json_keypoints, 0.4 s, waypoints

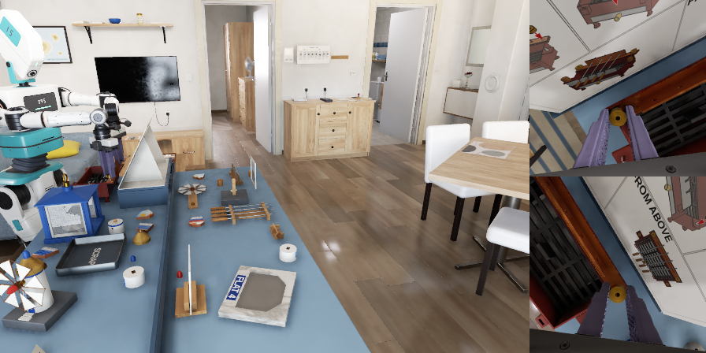R 622 -237 132, 0 0 -100, 95 -31 0, 26. L 534 -15 123, 0 0 -100, 4 -100 0, 26. Base. Camera 1550 -1543 640, -16 93 -34, 99 17 -1
{"right": {"points": [621.7, -237.2, 252.0, 600.1, -229.9, 132.0, 643.9, -244.0, 132.0]}, "left": {"points": [533.6, -15.2, 243.1, 534.7, -37.7, 123.0, 533.0, 8.3, 123.2]}, "base": [0.0, 0.0, 0.000]}

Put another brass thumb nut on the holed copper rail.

{"right": {"points": [621.1, -237.5, 250.0, 612.0, -233.8, 130.0, 631.0, -240.0, 130.1]}, "left": {"points": [533.8, -14.1, 240.3, 534.4, -24.6, 120.4, 533.7, -4.6, 120.3]}, "base": [-0.7, 0.0, 0.000]}
